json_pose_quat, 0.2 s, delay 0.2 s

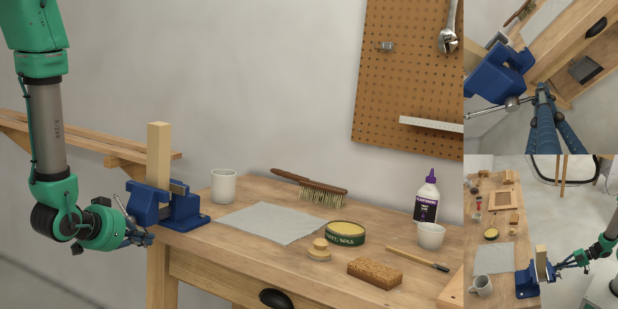R 511 -428 15, 64 -64 -42, -71 -71 0, 2. Camera -767 -399 562, 95 -17 -24, -16 -99 6
{"arm": {"position": [0.511, -0.428, 0.015], "rotation": [0.206, 0.779, -0.324, 0.496], "gripper": 0.002}}

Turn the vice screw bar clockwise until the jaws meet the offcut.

{"arm": {"position": [0.518, -0.421, 0.003], "rotation": [0.206, 0.779, -0.323, 0.496], "gripper": 0.000}}
